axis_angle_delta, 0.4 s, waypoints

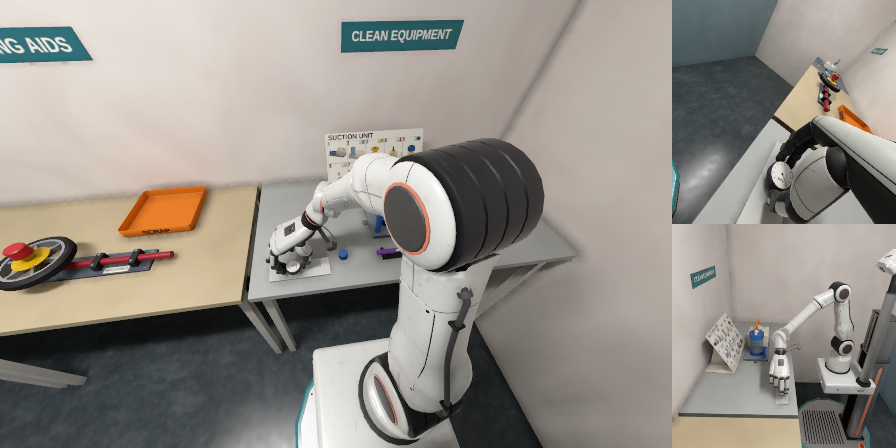R 442 232 40, 0 0 -100, -3 100 0, 47, tips 21 32 177, 33 100 178, 9 100 178, -14 57 94, -30 56 85. Base. Camera 20 146 691, 67 -9 -74, -14 -99 0

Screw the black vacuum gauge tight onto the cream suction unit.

position: 0.0 0.0 -0.1; rotation: -0.32 0.79 -0.53 0.2; gripper: 2.9; thumb: 0.1 1.4 -0.2; index: 0.0 -0.9 -0.1; middle: 0.0 -0.7 -0.1; ring: 0.0 0.0 -0.2; little: 0.0 0.0 -0.1
base: 0.0 0.0 0.0
